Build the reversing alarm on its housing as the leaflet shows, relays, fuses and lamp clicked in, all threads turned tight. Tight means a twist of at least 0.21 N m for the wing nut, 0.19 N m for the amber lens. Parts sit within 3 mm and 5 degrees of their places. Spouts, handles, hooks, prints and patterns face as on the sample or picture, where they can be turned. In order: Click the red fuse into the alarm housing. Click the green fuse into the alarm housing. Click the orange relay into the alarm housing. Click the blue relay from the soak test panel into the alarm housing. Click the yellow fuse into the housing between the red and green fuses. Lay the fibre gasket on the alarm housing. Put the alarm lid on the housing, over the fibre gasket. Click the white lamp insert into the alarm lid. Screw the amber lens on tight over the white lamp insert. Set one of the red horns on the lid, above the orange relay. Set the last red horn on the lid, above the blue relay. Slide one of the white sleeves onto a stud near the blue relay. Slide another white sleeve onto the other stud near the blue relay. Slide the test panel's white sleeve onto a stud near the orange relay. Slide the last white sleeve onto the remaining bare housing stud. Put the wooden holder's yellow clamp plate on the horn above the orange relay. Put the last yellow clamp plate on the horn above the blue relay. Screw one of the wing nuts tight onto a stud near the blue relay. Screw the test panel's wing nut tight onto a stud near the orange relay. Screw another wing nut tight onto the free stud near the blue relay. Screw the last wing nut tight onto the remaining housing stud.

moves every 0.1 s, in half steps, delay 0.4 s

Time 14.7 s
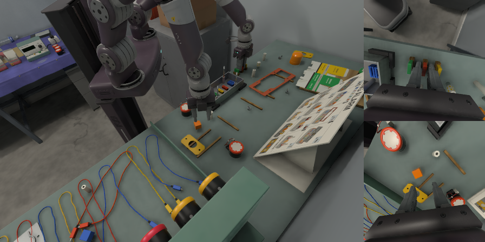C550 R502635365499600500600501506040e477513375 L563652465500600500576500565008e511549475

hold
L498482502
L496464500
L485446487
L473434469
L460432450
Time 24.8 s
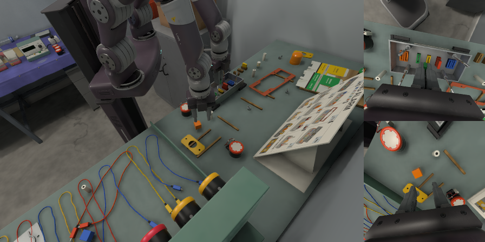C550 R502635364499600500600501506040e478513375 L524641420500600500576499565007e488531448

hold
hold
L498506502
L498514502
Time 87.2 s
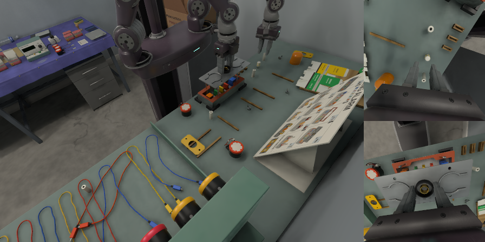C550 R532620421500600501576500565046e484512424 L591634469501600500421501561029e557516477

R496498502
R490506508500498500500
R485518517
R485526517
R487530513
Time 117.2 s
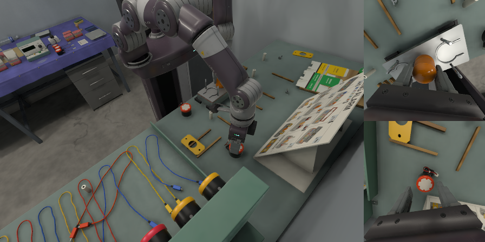C550 R532641338500600501539499592063e490544376 L530638423501600503400501494052e523515445

L498502502500606500500
L498502502500608500500
L498502502500608502500
L498502502500608502500
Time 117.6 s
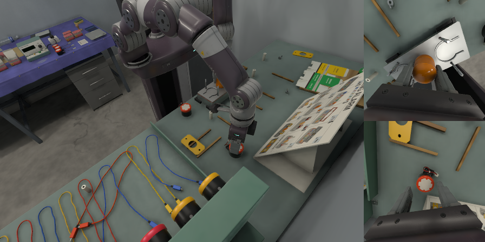C550 R531641338500600501539499592063e491544376 L530638423501600502402501519052e523515445

L498502504500610500500
L498502504500610502500
L498502504500608502500
L498502504500608502500
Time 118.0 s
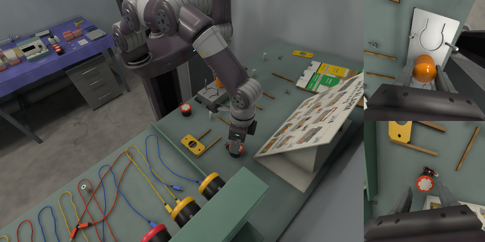C550 R532641338500600501539499592063e491544376 L530638423503600501447501585052e523514444

L498502504500608502500
L498502504500608502500
L500502504502608500500
L500502504502608500500
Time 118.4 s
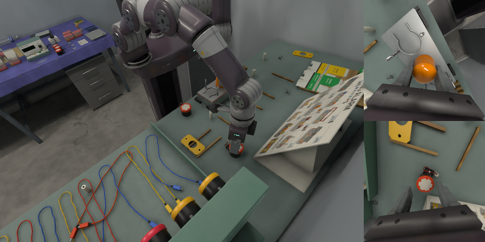C550 R531641337500600501539499592063e490544376 L530638423503600498527501596052e523514443

L500502506502608500500
L500502506502608500500
L500502506502608500500
L502502506502608500500
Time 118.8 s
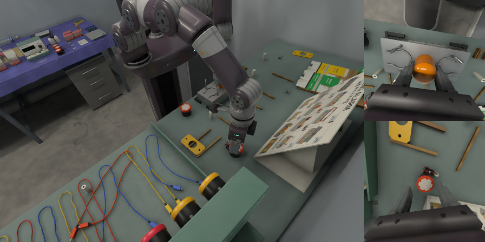C550 R531641338500600501539499592063e490544376 L530638423501600497589501545052e525513442

L502502504502606500500
L502502504502608500500
L502502504502608500500
L502502504500608500500
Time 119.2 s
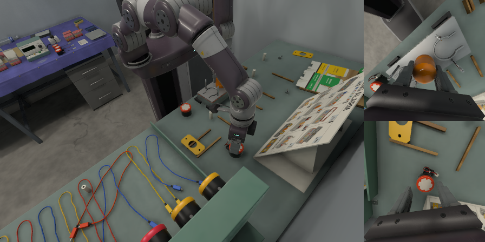C550 R531641338500600501539499592063e490544376 L530638423499600497594500465052e525514443

L502502504500608498500
L500502504500608498500
L500502502500608500500
L500502502500608500500
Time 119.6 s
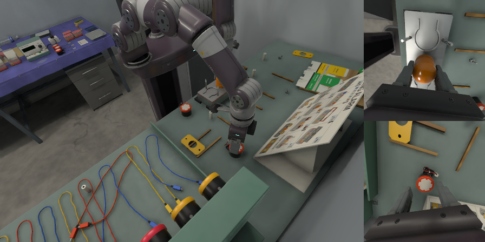C550 R531641338500600501539499592063e491544376 L530638423497600499538500407052e525515445

L500502502500606498500
L500502502500600500500
L500502502500564500500
hold
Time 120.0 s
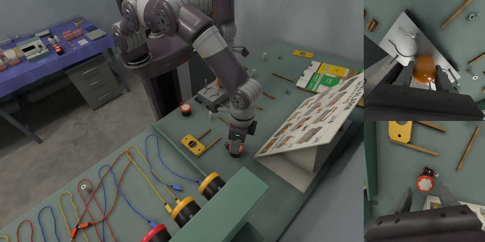C550 R532641338500600501539499592063e491544376 L530638423498600501457500410052e524515445

hold
hold
L498502500500500500510
L498502500500500500509
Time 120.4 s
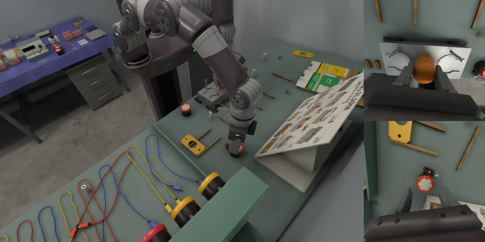C550 R531641338500600501539499592063e491544376 L530638423499600502414501449052e524515445

L500500502
hold
L498498504500474498500
L498498502500430498500
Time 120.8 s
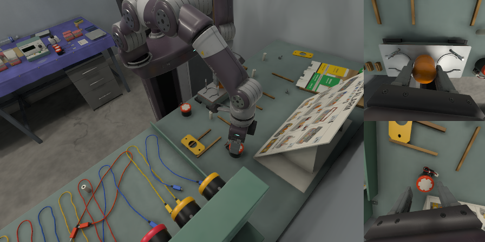C550 R532641338500600501539499592063e491544376 L530639423499600502414500449062e524516445

L498496502500402500500
L500496502500394500500
L500498502500392500500
L498500500500394500500
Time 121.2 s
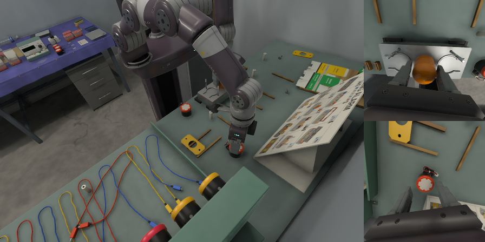C550 R532641338500600501539499592063e490543376 L530639424499600502423501437061e524516445

L498500500500394498500
L500498502500392498500
L500498502500392500500
L500498502500392500500
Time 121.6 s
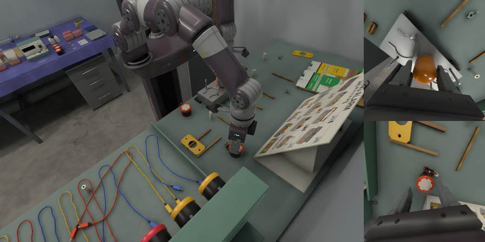C550 R532641338500600501539499592063e490544376 L530638424497600501493501400061e524515445

L498498502500394500500
L498500502500394500500
L498500502500392500500
L500498500500394500500
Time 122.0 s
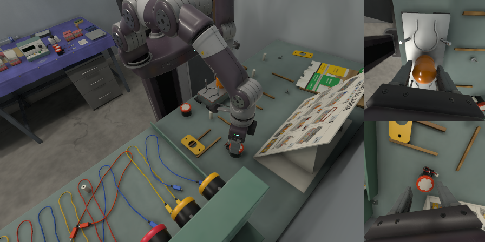C550 R532641338500600501539499592063e490544376 L530638423498600499568501427061e525514445

L498498502500394500500
L498498502500392500500
L498498502500392500500
L498498502500392498500
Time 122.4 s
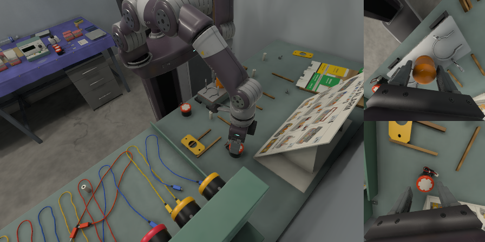C550 R532641338500600501539499592063e490544376 L530639424499600497600501500061e525514443

L500500502500394498500
L500500502500392500500
L498498502500392500500
L498498502500392500500
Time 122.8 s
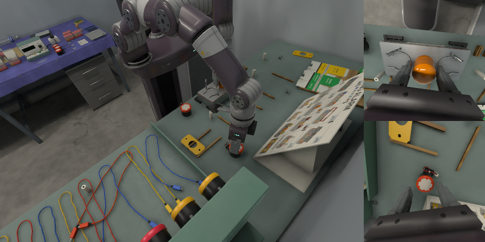C550 R532641338500600501539499592063e490543376 L530638424501600498568501573061e524513441

L498500500498416500500
L498500500500460500500
hold
L500498502
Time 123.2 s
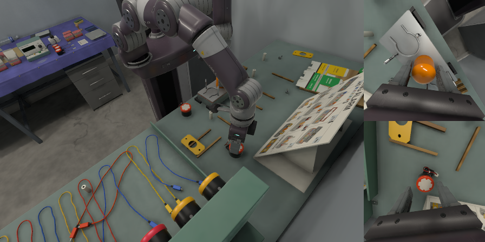C550 R532641338500600501539499592063e490544376 L530638423503600500493501600061e523514443

L500498502498502500460
L500498502498500500460
L498498502500500500460
L498498502500500500490
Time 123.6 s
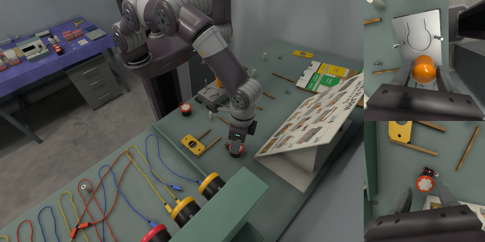C550 R532641338500600501539499592063e490544376 L530639423502600500466500594061e523515443

L498500502500522500490
L500500502500562500490
L500502502500588500500
L500502502500594500500
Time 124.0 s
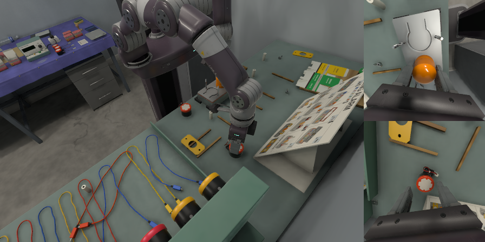C550 R532641338500600501539499592063e490544376 L530638423502600500466501594053e523514444

L500500502500596500500
L500500502500596500500
L500500502500596500500
L500500502500598500500
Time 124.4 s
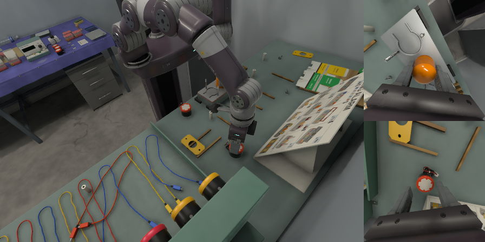C550 R531641338500600501539499592063e491544376 L530639423502600499523501597053e524514442

L500500502500596500500
L500500502500596500500
L500500502500596500500
L500500502500596502500
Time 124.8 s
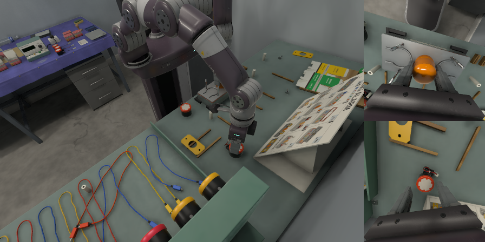C550 R532641338500600501539499592063e490544376 L530639423501600498583500556053e525513441

L500500502500596502500
L498500502500598500500
L498500502500576502500
L498500502500536502500
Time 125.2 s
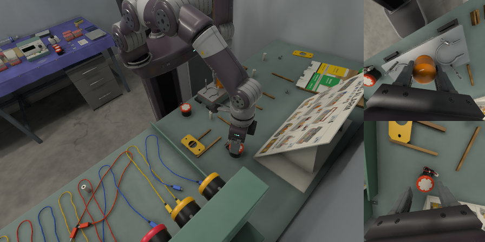C550 R531641338500600501539499592063e490544376 L530639423500600497599500487053e525514441

hold
hold
L498500502500534502500
L498500502500570502500
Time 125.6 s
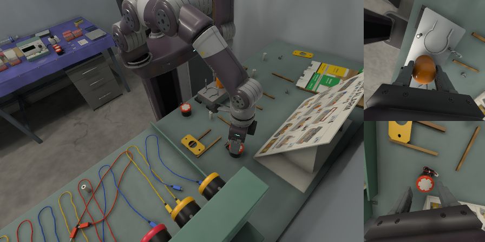C550 R532641338500600501539499592063e491544376 L530639423499600498579500439053e525514443

L498500502500582502500
L498500502502576502500
L498500502502548500500
L500500500500522500500
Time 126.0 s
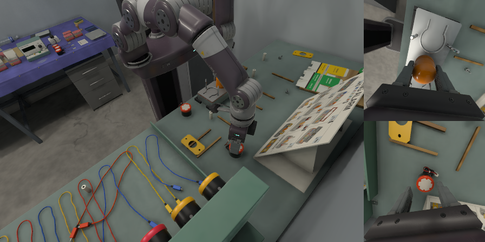C550 R532641338500600501539499592063e491544376 L530639423498600498561500421053e525515443

hold
hold
L500500500500510502510
L500500500500510502509
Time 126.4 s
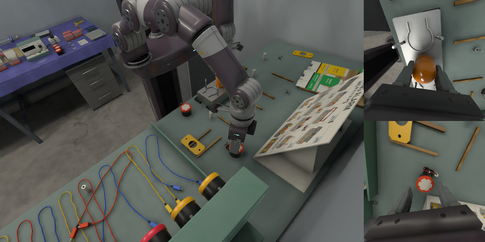C550 R531641338500600501539499592063e491544376 L530639424498600499533500406052e525515444

hold
L500500502
hold
hold
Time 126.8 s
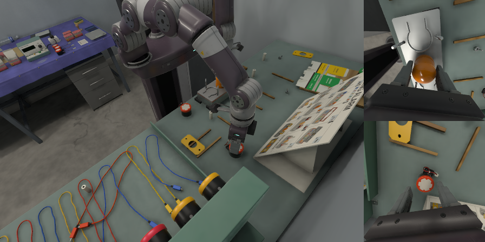C550 R532641338500600501539499592063e491544376 L530639423497600499531500405062e525515444

hold
hold
hold
hold
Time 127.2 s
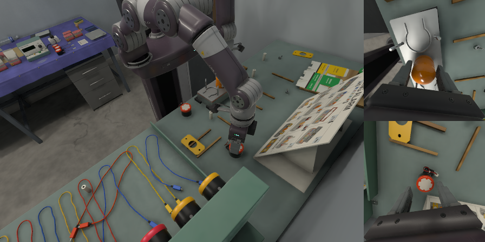C550 R532641338500600501539499592063e490543376 L530639423497600500528500404061e525515444

L500498504
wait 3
R500510502 L498484502
R500520504 L498468502
R500526504498500500500 L498452502
R500528504 L498442498
